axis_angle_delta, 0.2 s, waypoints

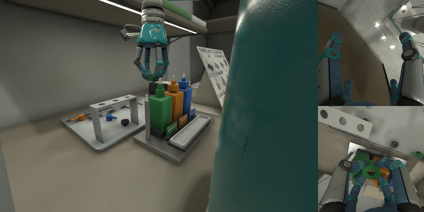R 338 -404 176, 2 3 -100, -56 -83 -4, 27, tips 0 -19 123, 20 0 123, 0 21 123, -21 0 123. L 358 397 278, 0 0 -100, 0 -100 0, 126, tips 0 73 123, 73 0 123, 0 -73 123, -73 0 123. Base. Head -60 20. Camera 123 -80 223, 47 -81 -35, -86 -51 0

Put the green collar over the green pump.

right position: -2.2 1.7 2.1; rotation: -0.04 0.01 1.00 18.0; gripper: 1.3; thumb: 0.0 1.7 -0.9; index: -2.2 0.0 -1.2; middle: 0.0 -2.5 -1.4; ring: 2.4 0.0 -1.3
left position: 0.0 0.0 0.0
base: 0.0 0.0 0.0
